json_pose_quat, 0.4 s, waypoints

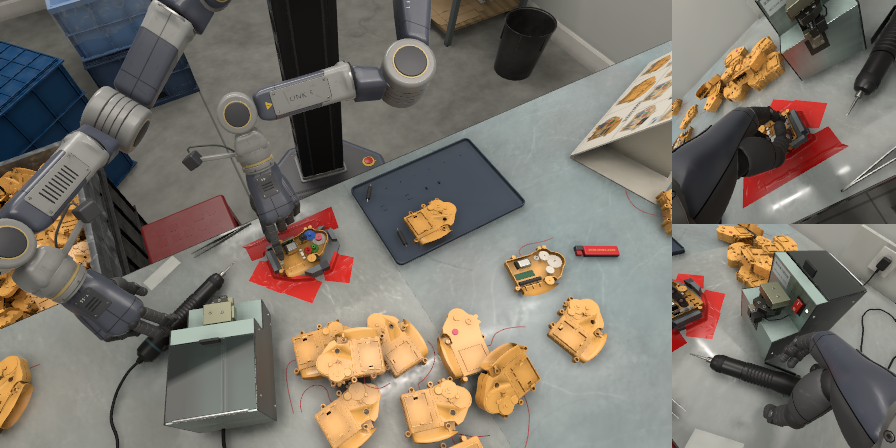R 562 -435 82, -23 20 -95, 85 51 -10, 60, tips 15 10 124, 23 84 125, 6 85 125, -10 40 66, -21 39 60. L 448 -207 39, 0 0 -100, -99 -17 0, 0, tips 33 -79 94, 29 -109 122, 5 -40 64, -10 -37 59, -22 -38 54. Base. Camera 883 -178 738, -50 11 -86, 28 96 -4
{"right": {"position": [0.562, -0.435, 0.082], "rotation": [0.153, -0.494, -0.855, -0.028], "gripper": 0.060, "thumb": [0.015, 0.010, 0.124], "index": [0.023, 0.084, 0.125], "middle": [0.006, 0.085, 0.125], "ring": [-0.010, 0.040, 0.066], "little": [-0.021, 0.039, 0.060]}, "left": {"position": [0.448, -0.207, 0.039], "rotation": [0.001, -0.766, 0.643, 0.003], "gripper": 0.000, "thumb": [0.033, -0.079, 0.094], "index": [0.029, -0.109, 0.122], "middle": [0.005, -0.040, 0.064], "ring": [-0.010, -0.037, 0.059], "little": [-0.022, -0.038, 0.054]}, "base": [0.000, 0.000, 0.000]}

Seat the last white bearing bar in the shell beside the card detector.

{"right": {"rotation": [0.155, -0.491, -0.857, -0.027], "index": [0.024, 0.085, 0.126], "little": [-0.021, 0.040, 0.059]}, "left": {"position": [0.448, -0.207, 0.043], "gripper": 0.001, "thumb": [0.033, -0.078, 0.094], "middle": [0.006, -0.040, 0.065]}}
